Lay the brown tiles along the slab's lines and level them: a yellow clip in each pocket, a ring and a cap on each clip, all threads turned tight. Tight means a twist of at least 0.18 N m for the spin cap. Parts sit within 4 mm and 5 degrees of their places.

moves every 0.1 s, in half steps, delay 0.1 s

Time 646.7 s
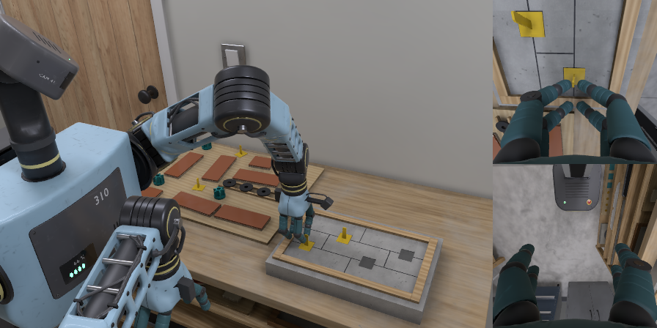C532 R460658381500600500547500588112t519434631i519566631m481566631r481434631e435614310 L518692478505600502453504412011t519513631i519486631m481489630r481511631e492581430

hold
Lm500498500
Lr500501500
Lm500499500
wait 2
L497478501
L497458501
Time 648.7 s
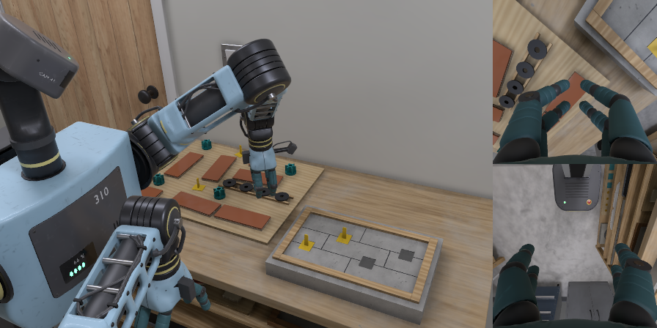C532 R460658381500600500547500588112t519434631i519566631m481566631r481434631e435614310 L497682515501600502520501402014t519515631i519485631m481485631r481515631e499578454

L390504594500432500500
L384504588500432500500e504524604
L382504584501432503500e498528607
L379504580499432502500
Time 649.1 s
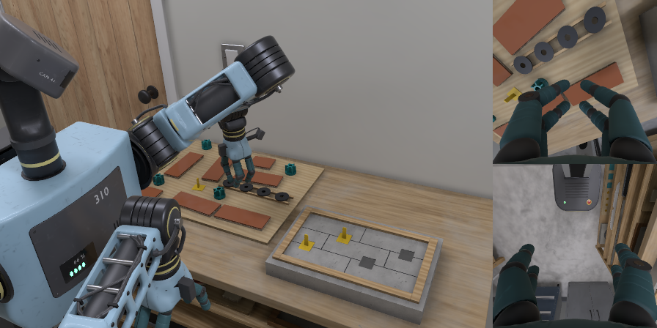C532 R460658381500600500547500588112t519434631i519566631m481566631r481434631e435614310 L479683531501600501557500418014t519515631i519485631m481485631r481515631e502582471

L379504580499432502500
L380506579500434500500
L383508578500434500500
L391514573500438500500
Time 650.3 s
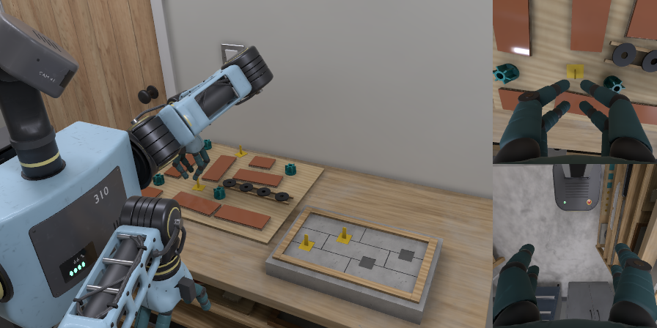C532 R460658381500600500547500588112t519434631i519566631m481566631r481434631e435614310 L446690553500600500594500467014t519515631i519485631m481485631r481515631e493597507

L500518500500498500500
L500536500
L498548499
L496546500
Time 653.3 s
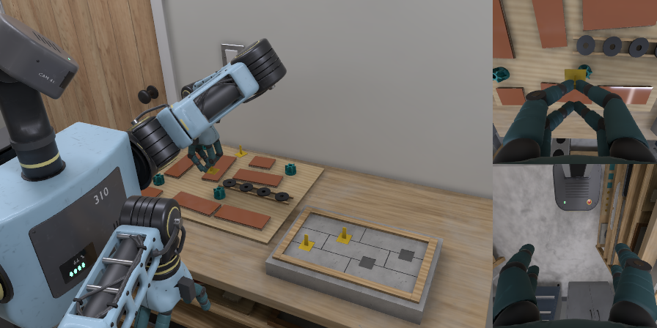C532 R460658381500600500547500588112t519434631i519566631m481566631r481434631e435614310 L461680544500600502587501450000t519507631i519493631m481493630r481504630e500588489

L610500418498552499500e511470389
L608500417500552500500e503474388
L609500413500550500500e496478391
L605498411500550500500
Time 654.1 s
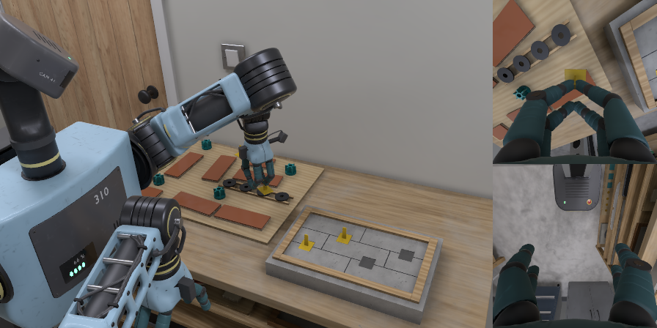C532 R460658381500600500547500588112t519434631i519566631m481566631r481434631e435614310 L498680516499600503545503411000t519507631i519493631m481493630r481504630e501582452

L597498401498550499500e471500423
L595498400500550500500e470506427
L593498399500550500500
L594498397499550497500
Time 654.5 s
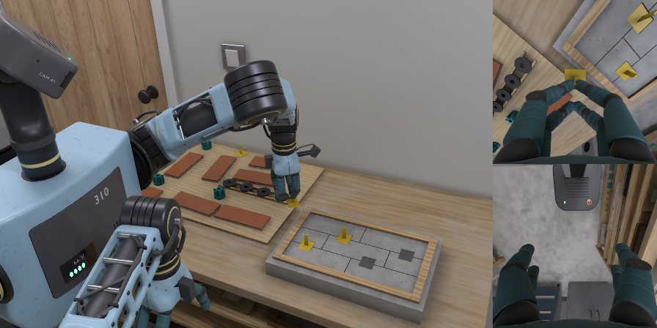C532 R460658381500600500547500588112t519434631i519566631m481566631r481434631e435614310 L514680501500600503518503402000t519507631i519493631m481493630r481504630e497582438

L592498396499550497500
L592498396499552497500e479514456
L592498396499552497500e485516466
L592498396499550497500e492518474
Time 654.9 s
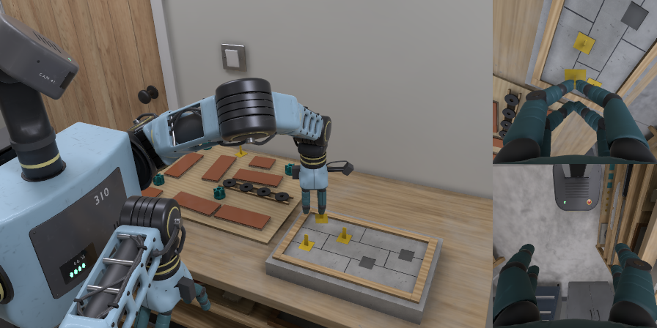C532 R460658381500600500547500588112t519434631i519566631m481566631r481434631e435614310 L530680484501600504489504401000t519507631i519493631m481493630r481504630e493585428

L590504400499548497500e499526478
L585514406499546497500e506530485
L569528425498536499500
L545544450498522499500
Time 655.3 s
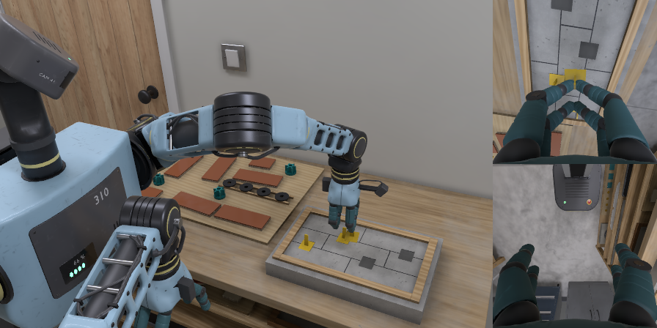C532 R460658381500600500547500588112t519434631i519566631m481566631r481434631e435614310 L546680467503600503462504408000t519507631i519493631m481493630r481504630e492589423

L524544475
L508532491
hold
L498502499499500497500
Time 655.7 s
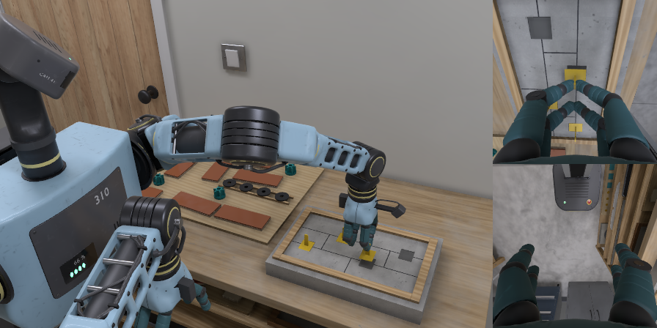C532 R460658381500600500547500588112t519434631i519566631m481566631r481434631e435614310 L552687461502600503453504412000t519507631i519493631m481493630r481504630e494594423

hold
hold
L497508498500500493500
L495516497501502487500
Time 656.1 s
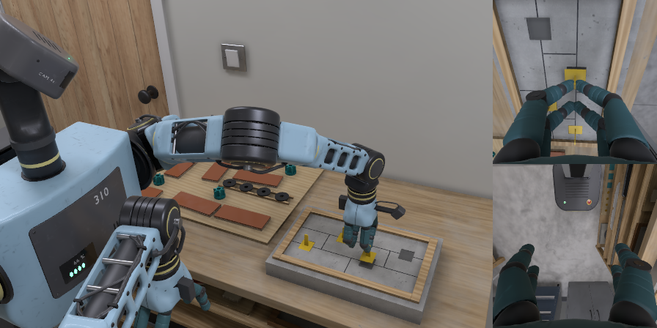C532 R460658381500600500547500588112t519434631i519566631m481566631r481434631e435614310 L552688461504600502453504412000t519507631i519493631m481493630r481504630e494594423

L492518498502502485500
L492516498504500486500
L494510499
L496508500
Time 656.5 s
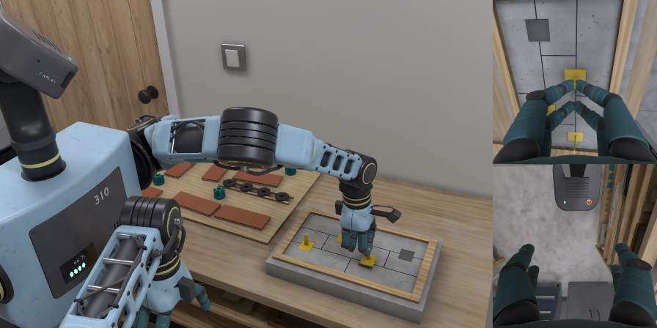C532 R460658381500600500547500588112t519434631i519566631m481566631r481434631e435614310 L552690460511599503453508412000t519507631i519493631m481493630r481504630e493594422

L496504500
L494502499
L496500500498502503500
L497500501499502506500
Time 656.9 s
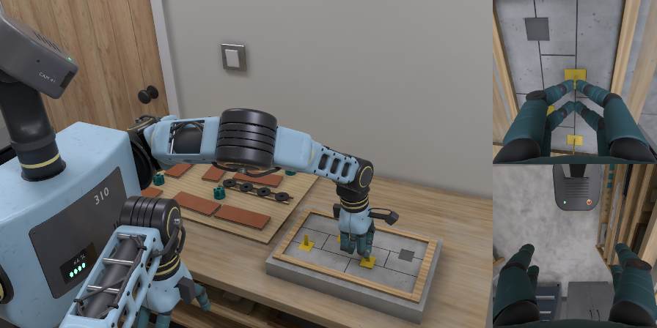C532 R460658381500600500547500588112t519434631i519566631m481566631r481434631e435614310 L551692460512599504454509412000t519507631i519493631m481493630r481504630e493594421

L499500502498500511500
L502500501497500512500t500492496i500512494m500511495r500489494
L502500501498500511500t500497499i500504498m500504498r500496498
L502500501499500506500t500501500i500499500m500499500r500501500
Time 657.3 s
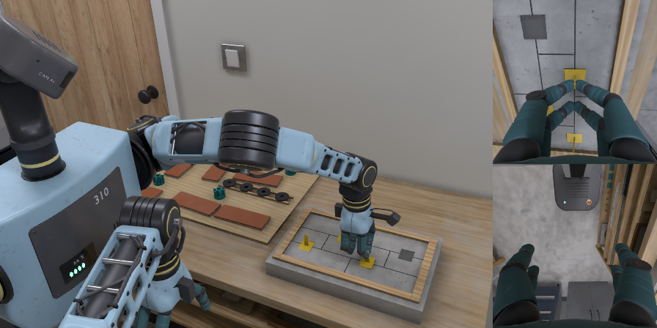C532 R460658381500600500547500588112t519434631i519566631m481566631r481434631e435614310 L551692460507600503453506412000t519507631i519493631m481493630r481504630e494595422

Lt500504500i500497500m500497500r500503500
Lt500505500i500496500m500495500r500505500
Lt500508500i500493499m500494500r500508500
Lt500506500
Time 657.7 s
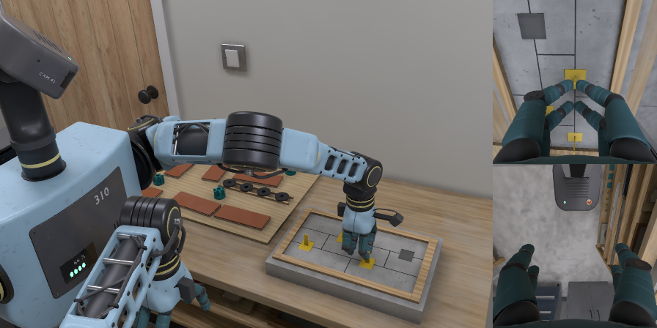C532 R460658381500600500547500588112t519434631i519566631m481566631r481434631e435614310 L552692460505600502452504412004t519510631i519490631m481491630r481507631e495596423

Lt500503500i500497500
Li500499500r500503500
hold
Lm500499500
hold
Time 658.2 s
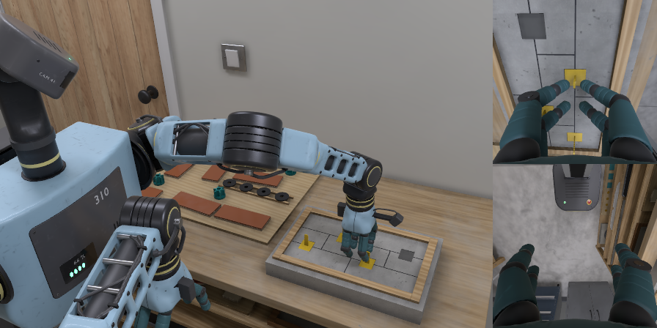C532 R460658381500600500547500588112t519434631i519566631m481566631r481434631e435614310 L552692460505600502453504412014t519515631i519485631m481485631r481515631e495596423

hold
L497478501e496486502
L497456501e490474501
L495438504
L489436515500494500500
L475454543499476502500
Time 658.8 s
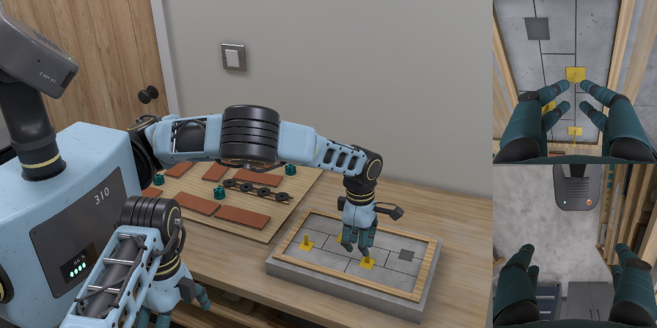C532 R460658381500600500547500588112t519434631i519566631m481566631r481434631e435614310 L552688460505600502452504412014t519515631i519485631m481485631r481515631e493593423

L460474576499456502500
L448492606496440502500e520488537
L442498624496432502500e529490549
L438502631496428502500e535492560
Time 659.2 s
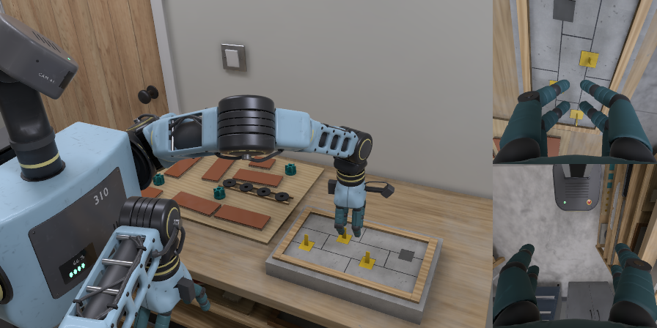C532 R460658381500600500547500588112t519434631i519566631m481566631r481434631e435614310 L546681471504600502471503404014t519515631i519485631m481485631r481515631e494589425

L435502631497426501500
L434502630497426501500
L434502630497424501500
L434502630497424501500e536510581
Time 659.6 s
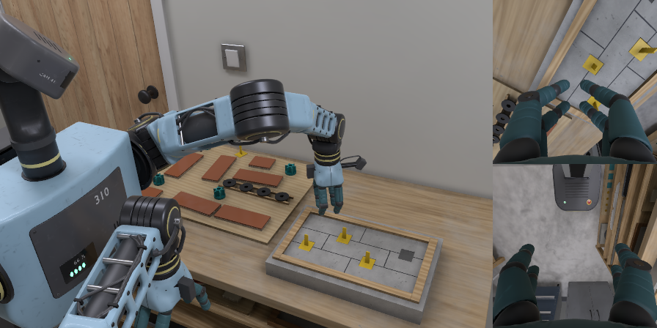C532 R460658381500600500547500588112t519434631i519566631m481566631r481434631e435614310 L536681492503600500513500401014t519515631i519485631m481485631r481515631e499588436

L435502631498426499500e533510591
L436502630498426499500e528512595
L436502630498426499500
L435502629498426499500
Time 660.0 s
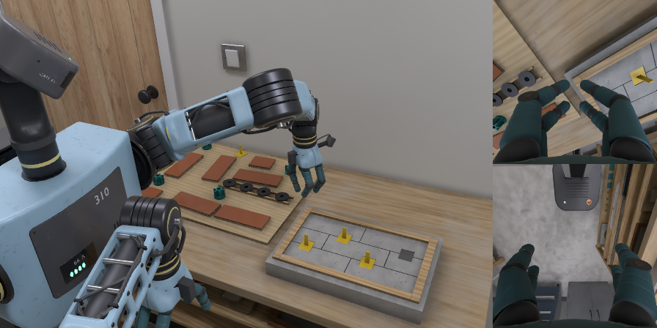C532 R460658381500600500547500588112t519434631i519566631m481566631r481434631e435614310 L527682512502600499549498413014t519515631i519485631m481485631r481515631e505589451

L435502629499426497500
L434502630499426497500e506528610
L434502630499426497500e498528612
L435502631499426497500
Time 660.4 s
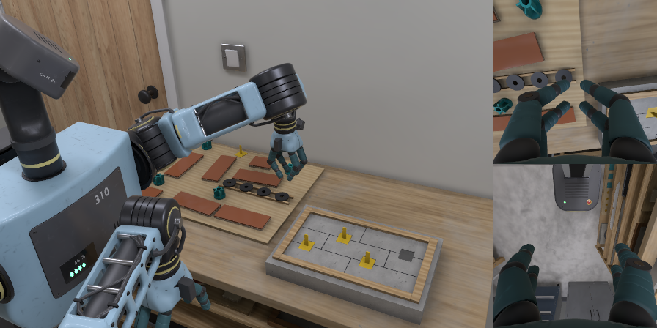C532 R460658381500600500547500588112t519434631i519566631m481566631r481434631e435614310 L515683536504600498584496446014t519515631i519485631m481485631r481515631e508594469

L435502629500426496500
L435502629500426496500
L436502627500426496500
L436502630500426496500
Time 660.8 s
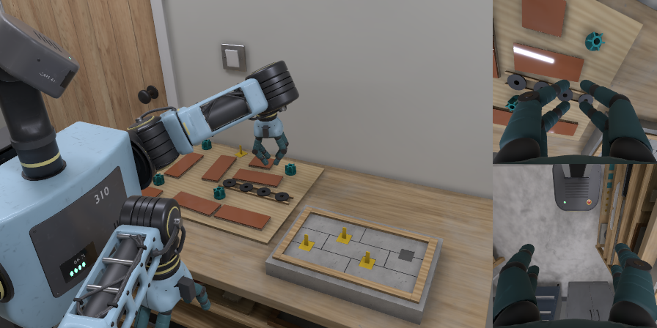C532 R460658381500600500547500588112t519434631i519566631m481566631r481434631e435614310 L506683555506600499598494481014t519515631i519485631m481485631r481515631e505600488

L436502630503426495500
L436502630503426495500
L437502628503426495500
L438504626503428495500
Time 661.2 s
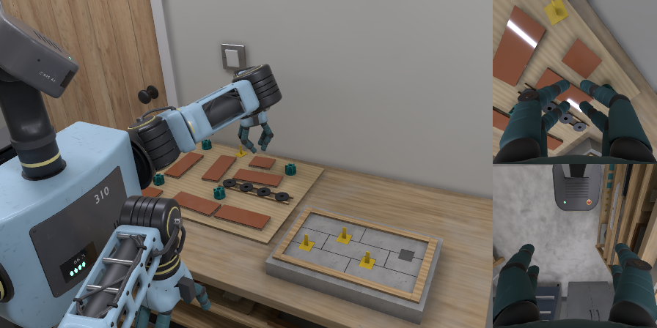C532 R460658381500600500547500588112t519434631i519566631m481566631r481434631e435614310 L494684580508600502595492530014t519515631i519485631m481485631r481515631e496607506

L443512617503432495500
L455528589504450498500
L472540556504472498500
L489532526504488498500
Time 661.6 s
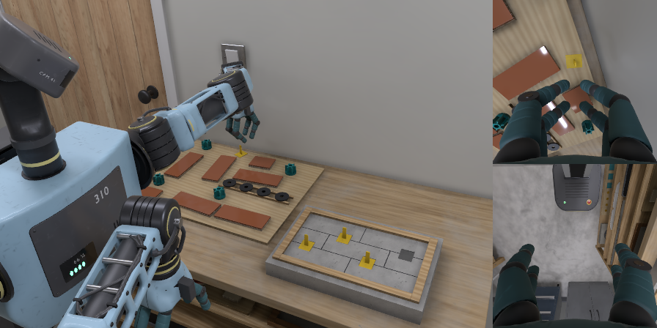C532 R460658382500600500547500588112t519434631i519566631m481566631r481434631e435614310 L484686600507600505577491564014t519515631i519485631m481485631r481515631e479616522

hold
hold
hold
hold
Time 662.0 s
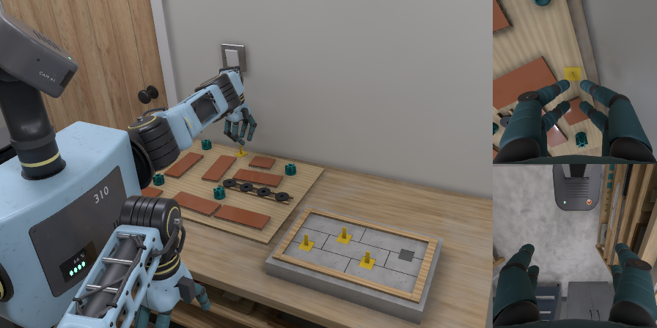C532 R460658381500600500547500588112t519434631i519566631m481566631r481434631e435614310 L483690603508599507573490568014t519515631i519485631m481485631r481515631e473618525

hold
hold
hold
L496498495
hold
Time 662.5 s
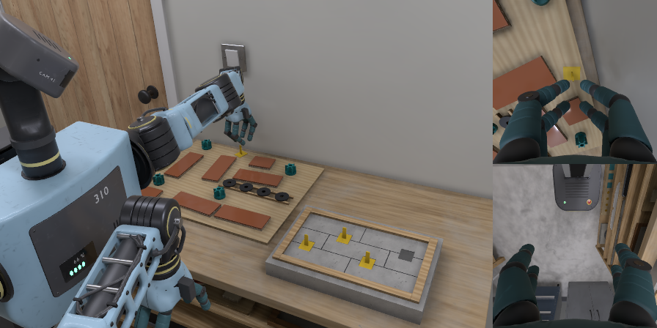C532 R460658381500600500547500588112t519434631i519566631m481566631r481434631e435614310 L483690603508599507573489567014t519515631i519485631m481485631r481515631e474618525

hold
hold
L500516496500502500500
L503534495
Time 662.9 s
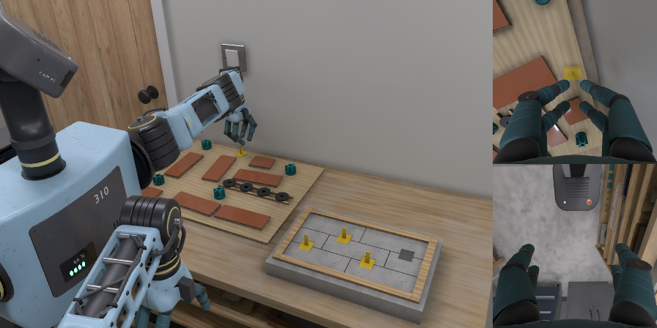C532 R460658381500600500547500588112t519434631i519566631m481566631r481434631e435614310 L483691603508599507573489567014t519515631i519485631m481485631r481515631e474618525

L503546495
L502544497
L499530497
hold
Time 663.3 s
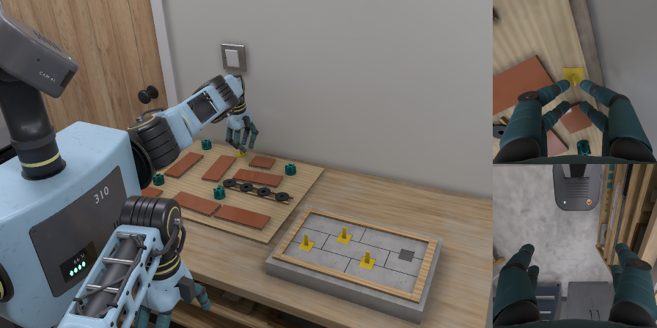C532 R460658381500600500547500588112t519434631i519566631m481566631r481434631e435614310 L484698603508599507574490567014t519515631i519485631m481485631r481515631e472620526

hold
Lt500495500i500505500m500504500r500496500
hold
hold
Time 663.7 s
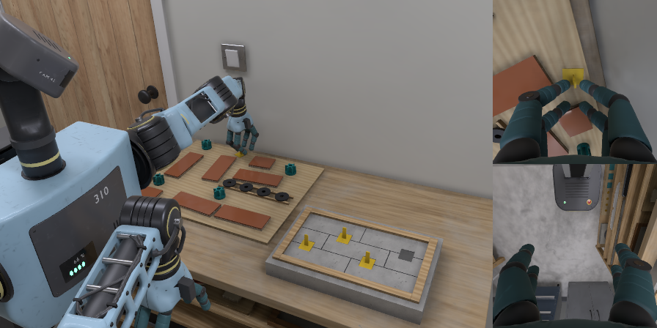C532 R460658381500600500547500588112t519434631i519566631m481566631r481434631e435614310 L484699602508599507574489567010t519513631i519487631m481486631r481514631e471621526

Lt500495500i500505500m500504500r500496500
Lt500495500i500505500m500504500r500496500
L497498498t500495500m500504500r500496500
Lt500501500i500499500m500504500r500496500
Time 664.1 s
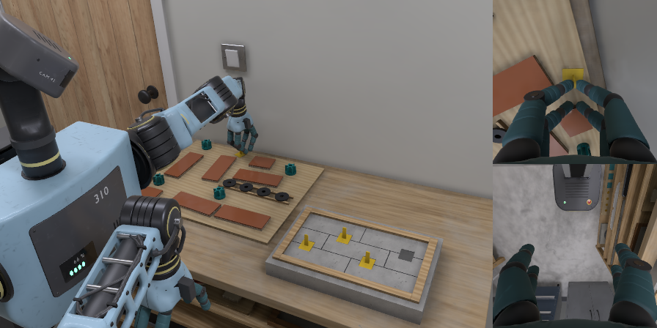C532 R460658381500600500547500588112t519434631i519566631m481566631r481434631e435614310 L484699603508599507574489567001t519508631i519491631m481490631r481510631e471621526

Lt500501499i500500499m500504500r500496500
Lt500497498i500504498m500502499r500498499
Lt500492497i500511496m500507496r500493496
Lt500488496i500516493m500513493r500487493
Lt500489496i500517492m500514493r500486493
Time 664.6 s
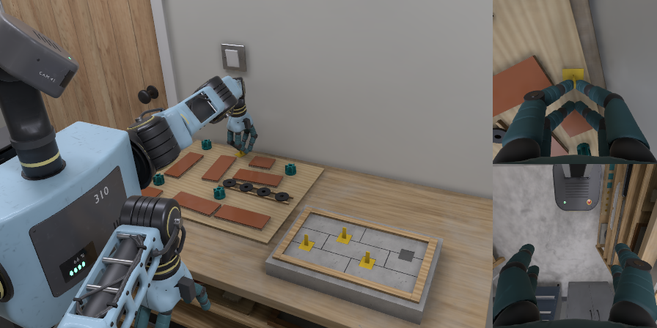C532 R460658381500600500547500588112t519434631i519566631m481566631r481434631e435614310 L484699603508599507574489567000t519507630i519492631m481493631r481507631e471621526

Lt500489495i500517492
L497484498
L497458498
L501426491500502500500
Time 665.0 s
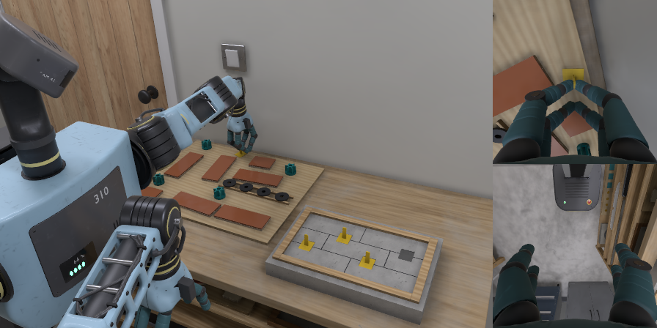C532 R460658381500600500547500588112t519434631i519566631m481566631r481434631e435614310 L484699603508599507574489567000t519506631i519492631m481494630r481506630e471621526

L506398482
L521398459500516500500
L543422430499536502500e588456436
L561456403499556502500e593452420
